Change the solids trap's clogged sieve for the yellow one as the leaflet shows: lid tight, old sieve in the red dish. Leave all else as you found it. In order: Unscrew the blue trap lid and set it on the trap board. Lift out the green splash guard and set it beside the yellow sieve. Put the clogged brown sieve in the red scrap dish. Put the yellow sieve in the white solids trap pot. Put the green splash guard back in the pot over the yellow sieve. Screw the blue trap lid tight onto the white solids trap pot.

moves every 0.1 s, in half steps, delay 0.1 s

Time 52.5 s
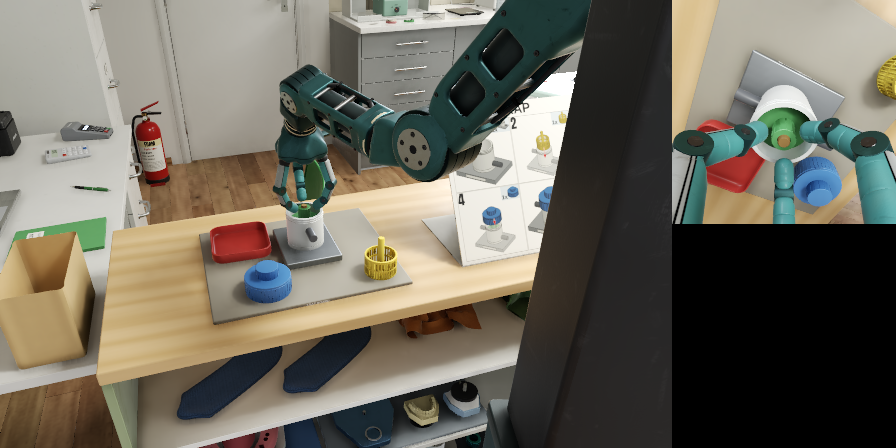C530 R482617477500600500522500402035t500475652i522513652m478513652e529562410

R500510500t500503500i496498499m504498499
R500508500t500496502i504503502m496502502
R500504500
hold
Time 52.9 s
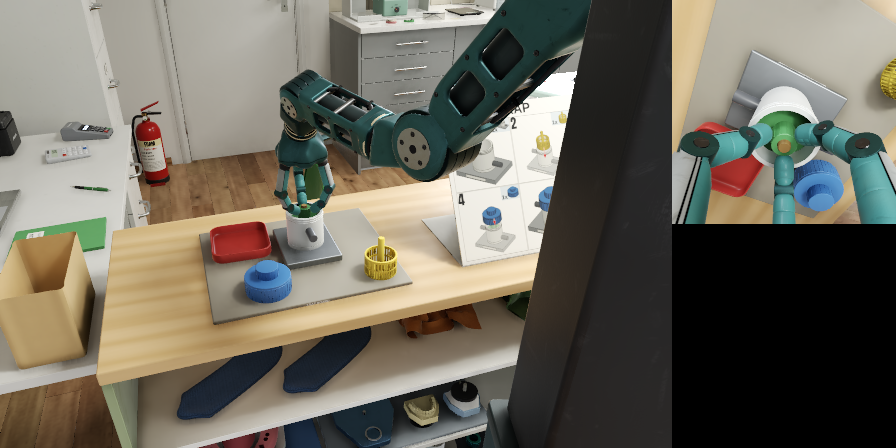C530 R482619477500600500522500402025t500479652i518510651m482510651e529562411

hold
hold
Rt500505500i496498500m504498500
Rm508495500
Rt500505500i496498500m504498500
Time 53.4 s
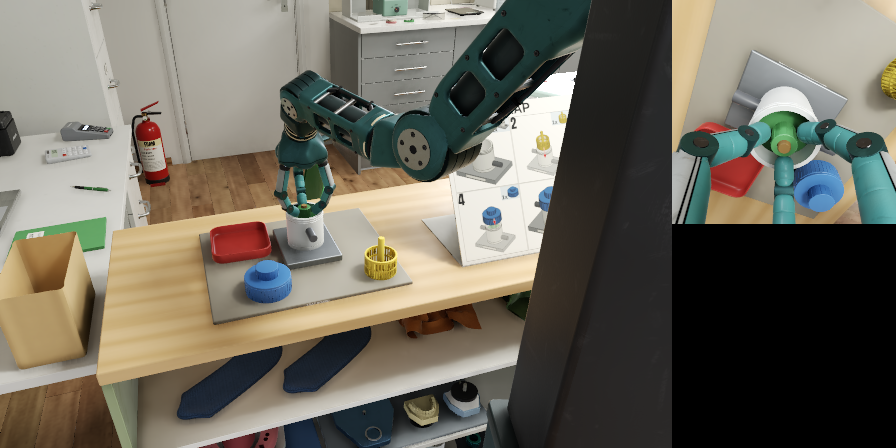C530 R482619477500600500522500402027t500479653i519511652m481511652e529562410

Rt500505500i496498500m504498500
Rt500501500i496498500m499500500
Rt500504498i496498498m505497498
Rt500507496i492495495m510494495
Rt500508496i491495495m511494494
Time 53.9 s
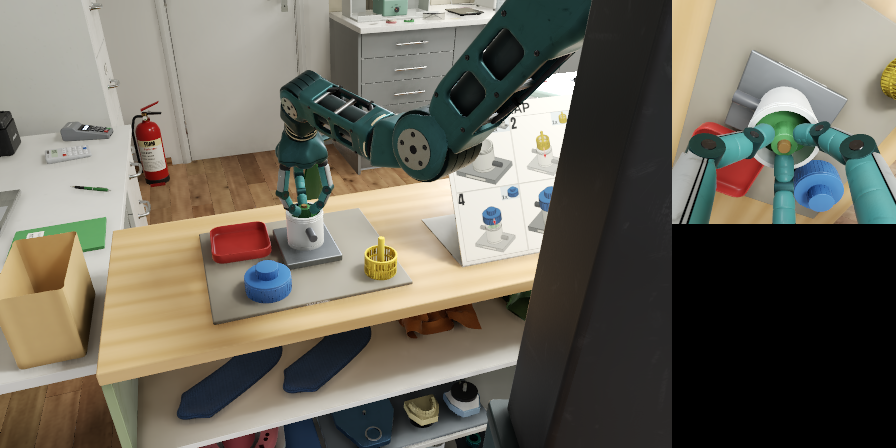C530 R482619477500600500522500402021t500481653i516509653m484509653e529562410

R500492500m510494495
R500474500
R500458500
R500450500
